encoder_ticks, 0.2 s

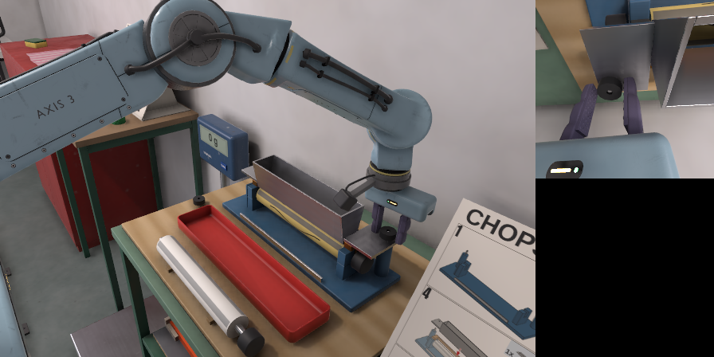R joints 4 64 -20 58 1 72 -52, 720 -154 117, 0 0 -100, -14 99 0, 35. Torso joints 579. Base. Camera 213 -495 533, 53 69 -49, 79 -61 1
2099,2780,1815,2704,2061,2866,1456,35,579,0,0,2048

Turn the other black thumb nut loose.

2069,2810,1725,2667,2135,2911,1719,35,579,0,0,2048
